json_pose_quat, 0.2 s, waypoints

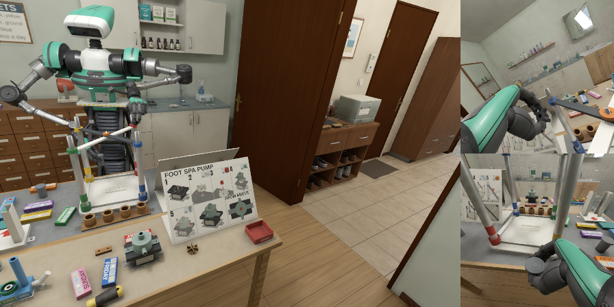R 295 20 98, -7 57 -82, 99 12 0, 20, tips 15 27 124, 24 62 125, 5 63 125, -10 43 56, -22 42 51. L 464 275 386, 53 7 -84, -74 -44 -50, 20, tips 15 -27 124, 23 -59 125, 6 -66 125, -10 -43 56, -22 -42 51. Base. Camera 1582 509 772, -88 19 -44, 17 98 8
{"right": {"position": [0.295, 0.020, 0.098], "rotation": [0.226, -0.634, -0.712, -0.198], "gripper": 0.020, "thumb": [0.015, 0.027, 0.124], "index": [0.024, 0.062, 0.125], "middle": [0.005, 0.063, 0.125], "ring": [-0.010, 0.043, 0.056], "little": [-0.022, 0.042, 0.051]}, "left": {"position": [0.464, 0.275, 0.386], "rotation": [0.174, -0.819, 0.501, -0.219], "gripper": 0.020, "thumb": [0.015, -0.027, 0.124], "index": [0.023, -0.059, 0.125], "middle": [0.006, -0.066, 0.125], "ring": [-0.010, -0.043, 0.056], "little": [-0.022, -0.042, 0.051]}, "base": [0.000, 0.000, 0.000]}

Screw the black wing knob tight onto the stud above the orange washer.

{"right": {"position": [0.295, 0.020, 0.097], "rotation": [0.225, -0.635, -0.711, -0.201], "gripper": 0.005, "thumb": [0.016, 0.046, 0.118], "index": [0.022, 0.052, 0.122], "middle": [0.006, 0.055, 0.122], "little": [-0.022, 0.042, 0.050]}, "left": {"position": [0.509, 0.209, 0.415], "rotation": [0.080, -0.889, 0.414, -0.179], "gripper": 0.005, "thumb": [0.016, -0.053, 0.115], "index": [0.022, -0.051, 0.122], "middle": [0.006, -0.052, 0.119], "ring": [-0.010, -0.043, 0.055], "little": [-0.022, -0.042, 0.050]}}
